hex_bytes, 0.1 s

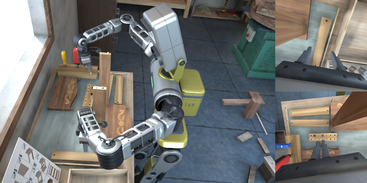R -186 918 1184, 22 97 6, 20 1 -98, 6. L -140 1022 724, 0 100 1, 0 1 -100, 62. Base. Camera 1166, 7 67 74, 99 -11 0

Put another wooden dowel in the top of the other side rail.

8658D16EE7D97FA8BAFF58008008008008008006ED800800800
